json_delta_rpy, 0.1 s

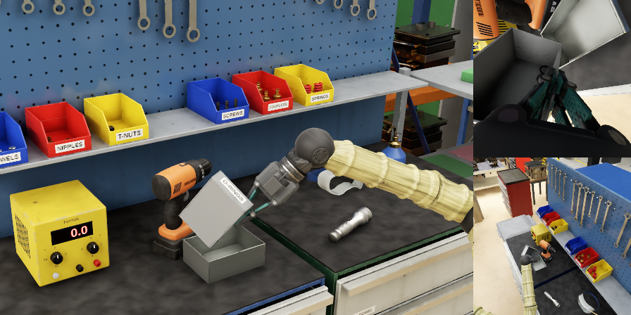R 630 -522 162, 66 24 -72, -76 23 -61, 3. Camera 383 798 877, 18 -90 -39, -98 -20 2

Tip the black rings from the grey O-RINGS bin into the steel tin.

{"arm": {"position": {"x": -0.4, "y": -1.5, "z": -3.2}, "rotation": {"roll": 4.1, "pitch": -0.5, "yaw": -0.9}, "grip": 0.00}}
